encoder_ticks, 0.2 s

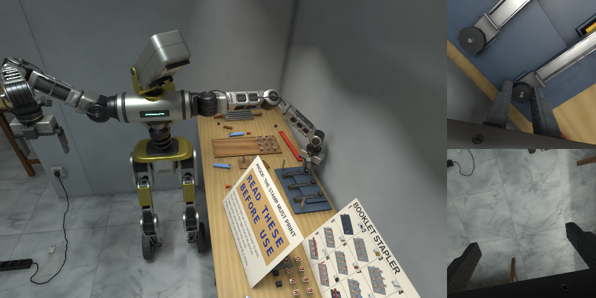R joints 3 124 20 112 130 -96 29, 317 -340 421, 0 0 -100, 0 100 0, 110. L joints 91 101 -131 53 117 -58 75, 139 732 50, 0 0 -100, -77 -63 0, 25. Torso joints 462. Base. Camera 1096 109 1009, -77 14 -63, 15 99 4
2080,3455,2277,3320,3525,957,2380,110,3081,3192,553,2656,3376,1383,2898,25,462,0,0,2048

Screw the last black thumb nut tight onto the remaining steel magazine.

2080,3455,2277,3320,3525,957,2380,110,3087,3193,551,2657,3372,1382,2751,18,462,0,0,2048
